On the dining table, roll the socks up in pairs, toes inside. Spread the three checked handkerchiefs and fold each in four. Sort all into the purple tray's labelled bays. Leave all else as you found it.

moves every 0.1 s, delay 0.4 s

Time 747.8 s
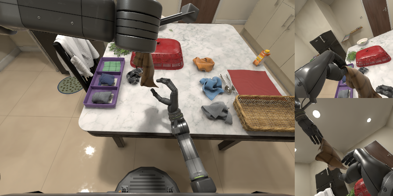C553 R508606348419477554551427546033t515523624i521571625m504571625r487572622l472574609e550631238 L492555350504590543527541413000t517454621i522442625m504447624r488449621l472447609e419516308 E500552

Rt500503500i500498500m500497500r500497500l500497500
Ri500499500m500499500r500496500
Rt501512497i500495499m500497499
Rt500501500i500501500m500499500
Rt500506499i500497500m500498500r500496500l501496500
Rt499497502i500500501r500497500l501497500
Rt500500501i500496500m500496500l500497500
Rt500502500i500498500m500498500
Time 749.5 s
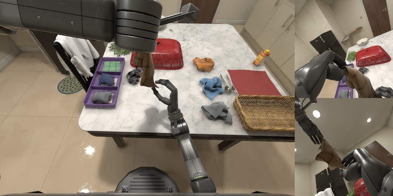C553 R508606348419477554551427546016t515533624i521564625m504564626r487562622l472564609e550631238 L492555350504590543527541413000t517454621i522442625m504447624r488449621l472447609e418516308 E500552

Rt501507498i500495499m500497500r500498500l500498500
Rt500499501i500498500m500499500r501500500l499500500
Rt500502500i500498500m500499500r500497500l500498500
Rt501511496i500494498m500497499l500497500
Rt499500500i500499500m500499500r500499500l500499500
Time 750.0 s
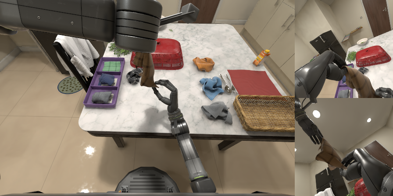C553 R508606348419477554551427546007t515537623i521559625m504560625r487558622l473560609e550631238 L492555350504590544527541413000t517454621i522442625m504447624r488449621l472447609e418516308 E500552

Rt500505498i500497499m500498499r500498500l500498500
Rt502515494i499491497m500496498
Rt504525487i499486494m501493497
Rt503523488
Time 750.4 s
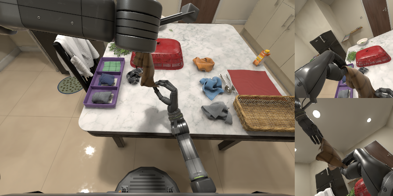C553 R508606348419477554551427546001t515541622i521556625m504558624r487556622l472557609e550631238 L492555350504590544527541413000t517454621i522442625m504447624r488449621l472447609e418516308 E500552

Ri499486494r500499500l500499500
Rt503521489m500495498
Ri499485494r500499500l500499500
hold
Rt504522489r500499500l500499500
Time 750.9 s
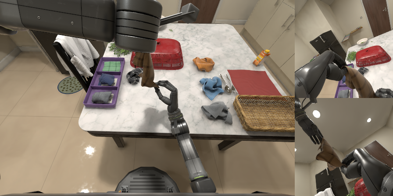C553 R508606348419477554551427546000t515546621i521555624m505555623r487554622l472556609e550631238 L492555350504590543527541413000t517454621i522442625m504447624r488449621l472447609e418516308 E500552

Rm500494498
hold
Ri500484493r500499500l500499500
Rt504522488i500483493
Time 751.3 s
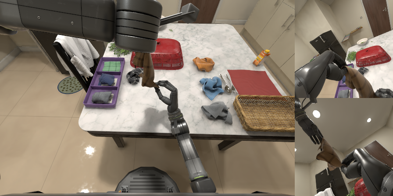C553 R508606348419477554551427546000t515546621i520555625m504555623r487553622l472555609e550631238 L492555350504590544527541413000t517454621i522442625m504447624r488449621l472447609e418516308 E500552

R501499500499499499500 L499499500
R504496500498495496500 L495499500500502499500
R507494501496491493500t503523488m501494498r500499500e529500505 L490500500500504498500
R508492501495488491500e536498508 L487501500500505498500
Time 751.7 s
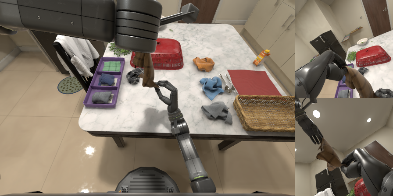C553 R508606348419477554551427546000t516546621i521556625m504555624r487552622l472554610e550631238 L492555350504590544527541413000t517454621i522442625m504447624r488449621l472447609e418516308 E500552

R508492501494488490500l500499500e539496511 L486502499499505498500
R508491501495488490500i498483493e541493514 L487502500499504498500
R508490501495488490500e541490517 L487502500499504498500
R507490502495488490500m500493497e541487519 L488502500500505498500
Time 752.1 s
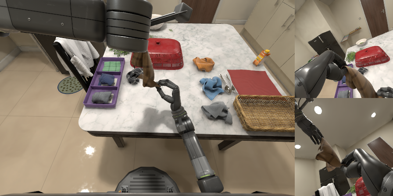C553 R509604348412487545539426554000t516547622i522555625m505554624r487551622l472553609e560631240 L489555350508590543524540412000t516454621i522442625m504447624r488449621l472447609e412517306 E500552

R506490502495488490500t504523488i500482492e540484521 L488503500500505498500
R506490501495488490500e541480523 L488503500500505498500
R506488501495488490500r500499500 L487503499499505498500
R506488501495488490500 L488504499499505498500
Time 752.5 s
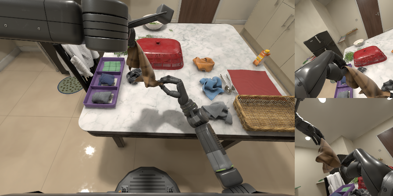C553 R512602348405501532520426564000t515547621i519556625m505554624r487551622l472552609e572628245 L485556350513590542520539410000t516454621i522442625m504447624r488449621l472447609e406519304 E500552

R505489502495488490500 L489504499500505498500
R505489502494488490500 L489504500500504498500
R505488501494488490500 L488505500500504498500
R504488501495488490500 L489505499500505498500
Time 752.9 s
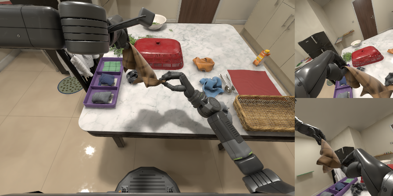C553 R514598348402517515499429571000t514547621i518556625m504554624r487550622l472552609e589620254 L480558350518590540515538409000t516454621i522442625m504447624r488449621l472447609e397523300 E500552

R503487501495488490500 L489505499499505498500
R503487502495488490500 L490505500499505498500e485506487
R503487501495489490500 L490506500500505498500
R502487500498497489500 L490506499500505498500
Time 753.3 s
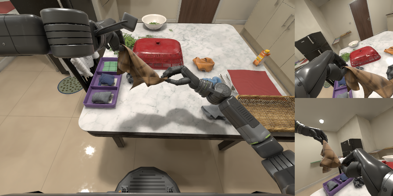C553 R516594348406532494474438574000t514548621i518557626m504554625r487550622l472552609e604605267 L475561350524589538509537408000t516454621i522442626m504447624r488449621l472447609e387528295 E500552

R502486498501506488500 L491506499500505498500
R501486497503511488500 L492506498500505498500
R501485497503511488500e523463499 L492506498500505498500
R501485497503511488500 L492507499499504498500
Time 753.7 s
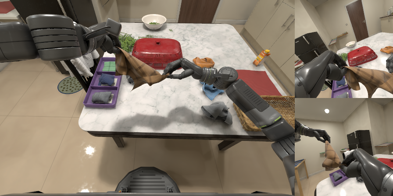C553 R518590348413545480456448573000t514548621i518557626m504554625r487550622l472552609e609594275 L471563350529589536503536407000t516454621i522442626m504447624r488449621l472447609e381532289 E500552

R501486498503511489500 L492507500499504498500
R500491498502507493500 L495504500
R500495499
hold
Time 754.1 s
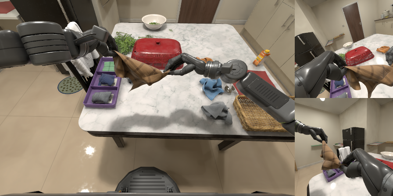C553 R519585349420560495459453578000t515548621i518557626m504554624r487550622l472552609e618579275 L468567350533588533498536407000t516454621i522442626m504447624r488449621l472447609e376535285 E500552

hold
hold
hold
R499499498
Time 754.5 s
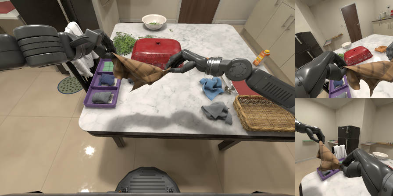C553 R519583348424565501461454580000t515548621i518557626m504554624r487550622l472552609e621573276 L467568350535588532496535406000t516454621i522442626m504447624r488449621l472447609e375537283 E500552

hold
hold
hold
hold
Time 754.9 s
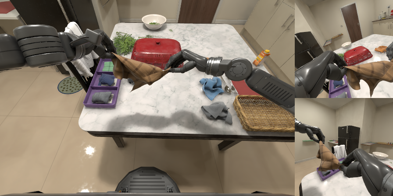C553 R519583348424565500461454580000t515548621i518557626m504554624r487550622l472552609e621573276 L467568350535588532496535406000t516454621i522442626m504447624r488449621l472447609e375537283 E500552

hold
hold
hold
hold
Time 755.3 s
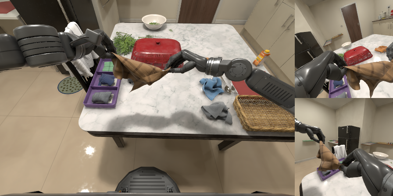C553 R519583348424565500461454580000t515548621i518557626m504554624r487550622l472552609e621573275 L467568350535588532496535406000t516454621i522442626m504447624r488449621l472447609e375537283 E500552

hold
R499492499501505495500 L496506500499503498500
R497485498502509490500 L492512500498505495500
R496480497503511488500 L490516500497506494500
R495482497502512488500 L491514499497506494500
R495482498502513488500e494492513 L493514500497506494500
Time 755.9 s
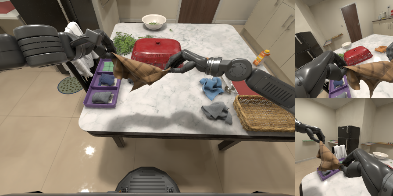C553 R519583348424565500461454580000t515548621i518557626m504554624r487550622l472552609e621573275 L467568350535588532496535406000t516454621i522442626m504447624r488449621l472447609e375537283 E500552

R496482499503512488500e492492516 L495514500497506494500
R496484500503511489500e489492518 L496513501497506495500
R495485500502509491500 L497512500498505496500
R494485499502509491500 L498511500498504496500
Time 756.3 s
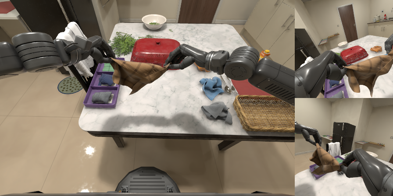C553 R518578348435575512466457584000t515548621i518557626m504553624r487550622l472552609e622565278 L464574350543586525491532406000t516454621i522442626m504447624r488449621l472447609e371541278 E500552

R494486498502509491500 L498511500498504496500
R494487498502509491500 L498511500498504496500
R493488499502508491500 L498510500498504496500
R492488499502508491500 L499510499498505496500
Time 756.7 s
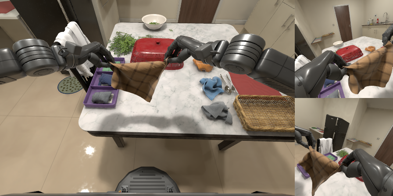C553 R516570348452584525474459587000t515548621i518557626m504553624r487550622l472552609e616561287 L463580350552584517485529405000t516454621i522442626m504447624r488449621l472447609e369544274 E500552

R493489499502508491500 L499508500498504496500
R496492499502506494500 L500505500
L501501499500501499500
hold
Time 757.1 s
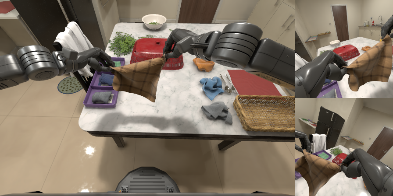C553 R515566348465588532479460589000t515548621i518557626m504553624r487550622l472552609e611557294 L462584350557581512482527405000t516454621i522442626m504447624r488449621l472447609e368546273 E500552

hold
L501498499
hold
hold
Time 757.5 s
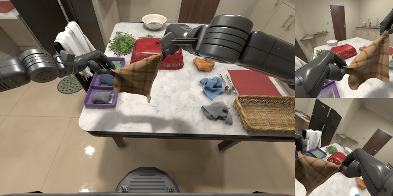C553 R513563349475590536483459590000t516548621i518557626m504553624r487550622l472552609e605554299 L462587350561579508479526406000t516454621i522442626m504447624r488449621l472447609e369546273 E500552

Lt502480490i498518493m500506497
Lt501489496i499513496m500503499r500498500l500498500
Lt499504501i500503498m500497500r500493500l500495500
Lt499511503i500499499m500494500r500492500l500493500
